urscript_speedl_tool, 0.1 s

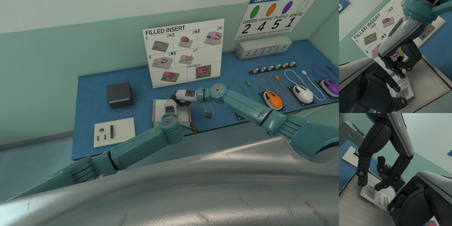R 27 610 374, -41 90 11, -87 -43 24, 0, tips 21 44 80, 17 48 125, 6 44 74. L 10 600 313, 1 97 22, 12 22 -97, 6, tips 16 -32 125, 15 -62 125, 6 -44 74. Base. Head -13 62. Camera 686, 0 88 47, 100 0 0

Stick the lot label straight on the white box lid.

speedl(in_tool([0.003, 0.027, -0.039, 0.00, 0.00, 0.00]), a=5) # right
rq_move(255) # right
set_thumb([0.000, 0.000, 0.000]) # right
set_index([0.000, 0.000, 0.000]) # right
set_middle([0.000, 0.000, 0.000]) # right
speedl(in_tool([-0.007, 0.073, -0.040, 0.16, 0.08, 0.26]), a=5) # left
rq_move(239) # left
set_thumb([0.000, 0.000, 0.000]) # left
set_index([0.000, 0.000, 0.000]) # left
set_middle([0.000, 0.000, 0.000]) # left
set_base([0.000, 0.000, 0.00])
set_head([0.00, 0.00])
